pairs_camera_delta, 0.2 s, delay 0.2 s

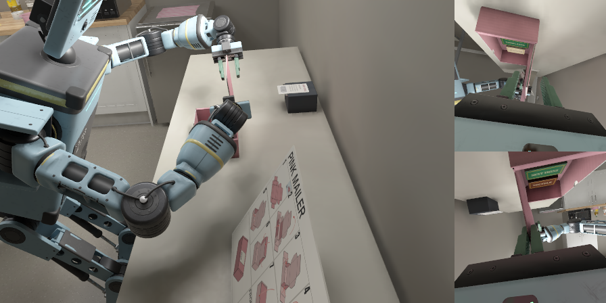R 13 -133 1110, 3 -23 97, -99 15 7, 5. L 11 -277 1308, 10 94 -34, 99 -14 -8, 44. Base. Camera 1537, -9 -82 -57

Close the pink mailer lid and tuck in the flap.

R: position x=+0 y=+0 z=+0 rotation rx=+0.0 ry=+0.3 rz=+0.1 grip=-5 | L: position x=+2 y=-18 z=+25 rotation rx=+1.4 ry=-0.4 rz=+0.0 | base forward=+0 left=+0 turn_left=+0.0
